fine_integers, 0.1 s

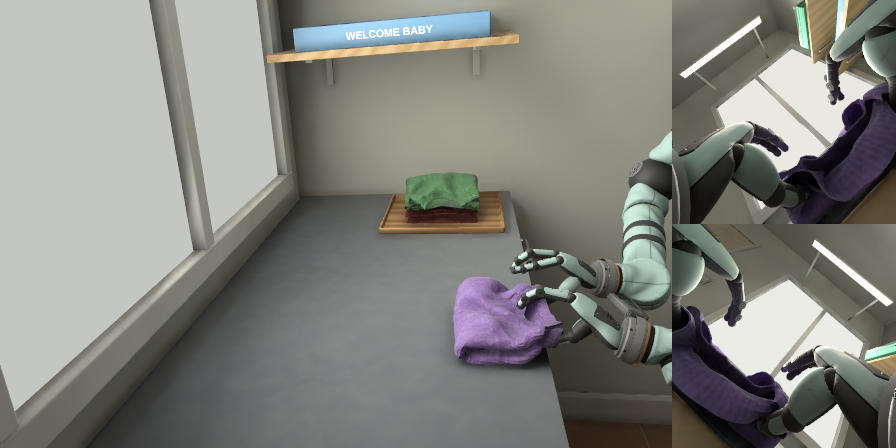R 506 10 838, 90 16 -41, 40 7 91, 61, tips 13 4 104, 18 80 107, 4 76 105. L 506 135 838, 89 -21 -40, -39 9 -92, 52, tips 13 -10 104, 18 -72 105, 3 -76 105. Base. Camera 603 964 1290, 21 -92 -32, -98 -20 -9
50608,991,83767,13973,16677,10798,6102,1288,449,10425,1757,8023,10685,381,7597,10512,50640,13479,83844,-13566,17041,-11151,5166,1270,-961,10411,1754,-7196,10527,321,-7579,10521,0,0,0

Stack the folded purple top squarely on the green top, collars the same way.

50685,1025,83597,14058,16784,10697,5699,1288,1048,10425,1764,8727,10504,381,7097,10512,50633,13461,83769,-13651,17142,-11062,4360,1270,-1282,10411,1754,-6696,10527,321,-7079,10521,-12,1,0
